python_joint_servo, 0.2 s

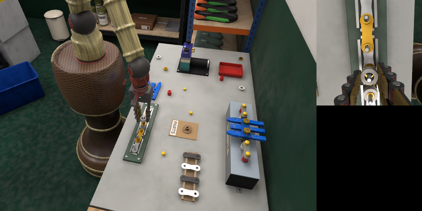R joints 43 10 40 100 1 30 -129, 388 -327 868, 1 0 -100, -100 6 -1, 28. Torso joints 222. Base. Camera 562 -970 1623, -11 69 -72, 99 16 0
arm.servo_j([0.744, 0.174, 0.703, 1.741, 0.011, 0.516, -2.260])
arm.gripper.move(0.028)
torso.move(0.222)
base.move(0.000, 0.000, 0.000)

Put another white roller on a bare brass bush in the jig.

arm.servo_j([0.746, 0.182, 0.710, 1.738, 0.011, 0.504, -2.262])
arm.gripper.move(0.000)
